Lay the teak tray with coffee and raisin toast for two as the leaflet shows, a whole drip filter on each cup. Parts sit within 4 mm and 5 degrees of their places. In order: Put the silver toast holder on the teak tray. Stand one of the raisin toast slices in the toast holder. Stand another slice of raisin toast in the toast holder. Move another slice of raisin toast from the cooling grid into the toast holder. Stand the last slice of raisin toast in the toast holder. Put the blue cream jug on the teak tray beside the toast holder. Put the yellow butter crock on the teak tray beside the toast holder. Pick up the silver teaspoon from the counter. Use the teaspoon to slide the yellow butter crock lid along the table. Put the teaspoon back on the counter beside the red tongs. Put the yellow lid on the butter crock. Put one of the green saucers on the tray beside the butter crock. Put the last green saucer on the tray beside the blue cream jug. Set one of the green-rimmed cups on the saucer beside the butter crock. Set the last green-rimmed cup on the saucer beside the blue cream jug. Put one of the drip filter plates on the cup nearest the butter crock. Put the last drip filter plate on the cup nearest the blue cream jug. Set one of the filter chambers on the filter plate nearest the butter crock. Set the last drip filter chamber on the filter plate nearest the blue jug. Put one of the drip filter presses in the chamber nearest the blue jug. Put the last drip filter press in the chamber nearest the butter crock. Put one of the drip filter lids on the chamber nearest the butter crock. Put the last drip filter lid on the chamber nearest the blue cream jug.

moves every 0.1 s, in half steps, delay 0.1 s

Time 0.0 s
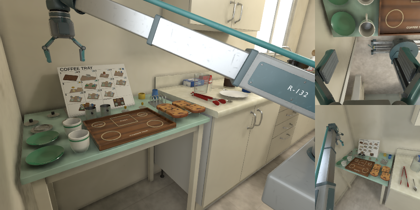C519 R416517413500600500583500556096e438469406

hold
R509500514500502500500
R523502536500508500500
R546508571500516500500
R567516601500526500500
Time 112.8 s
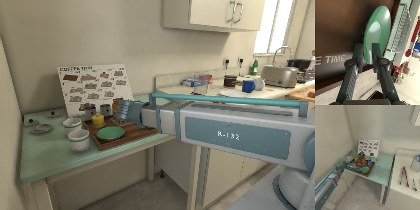C519 R490592443536556575524417550014e489557386

R484480474
R472470469497502503500
R457462475492504507500
R425456480484508516500
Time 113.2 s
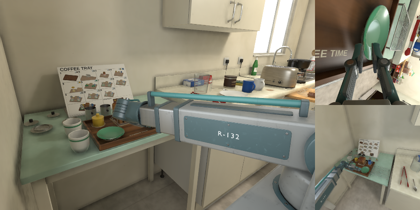C519 R488589440536556575525417551014e488554383

R395452479477512525500
R372454479469516532500
R361460479465520538500
R355468479459524540500
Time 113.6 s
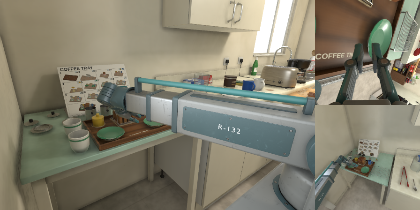C519 R472581436532569565538428558014e475542385

R353474479457526540540
R349480481454528539540
R350484483454530539540
R350488483453530535540
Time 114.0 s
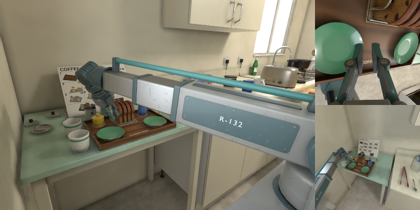C519 R447576432521589541562455565014e456528396

R350494483454528533540
R354502483459526527540
R363510484463522521540
R392516489474516516528
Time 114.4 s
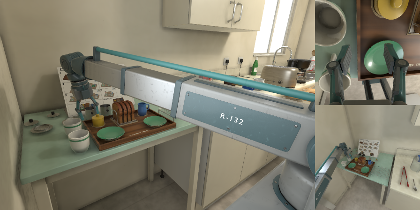C519 R421574429507599514578486560062e437521408

R423516491482510510500
R458512496489506506500
hold
hold
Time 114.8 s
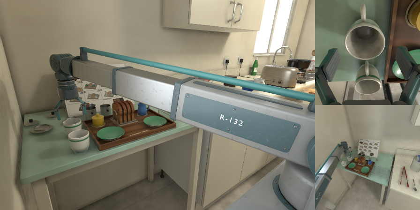C519 R405577428501600501583499555090e426522414

hold
hold
R500518500
R500538500
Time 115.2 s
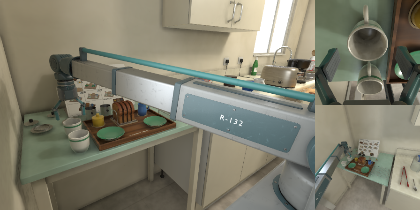C519 R405577428500600500584500555090e425523414

R500552500
R500556500
R500546500
R500534500
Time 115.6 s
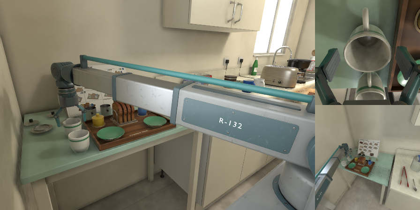C519 R405585428501600500584500555090e425529414

R500520500
hold
hold
R500500500500498500471
